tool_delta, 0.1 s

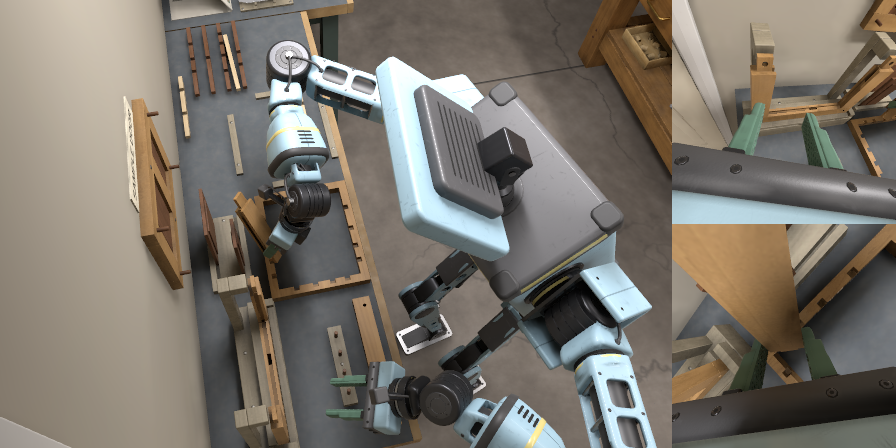R -141 1244 634, -42 91 -2, 34 18 92, 39. L 2 1095 255, -84 53 12, 14 0 99, 44. Base. Camera 1374, 0 87 48, 100 0 0

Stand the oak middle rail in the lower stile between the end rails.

R465449484504523483490 L501500499500500500500 B500500500
